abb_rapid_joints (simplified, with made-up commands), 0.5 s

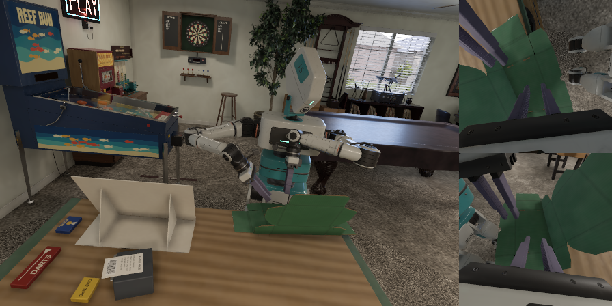R joints 78 55 -77 111 -65 61 -44, 419 -66 959, -4 71 -70, 100 5 0, 30. L joints 97 14 -84 126 -94 98 25, 324 18 954, 26 2 -96, -96 -5 -26, 30. Torso joints 326. Base. Camera 1406 -78 1548, -91 -16 -38, -21 97 9
T_ROB_R: MoveAbsJ [78.0,54.7,-76.7,111.2,-65.5,60.7,-44.0], v10, fine, tool0;
T_ROB_R: g_MoveTo 30.0;
T_ROB_L: MoveAbsJ [97.3,14.2,-84.4,126.4,-93.8,98.3,24.7], v10, fine, tool0;
T_ROB_L: g_MoveTo 29.8;
Set_torso [325.9];
Set_base [0.0,0.0,0.0];

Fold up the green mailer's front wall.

T_ROB_R: MoveAbsJ [77.9,54.5,-76.6,110.7,-65.1,61.1,-44.8], v200, fine, tool0;
Set_base [-15.1,-1.7,12.2];
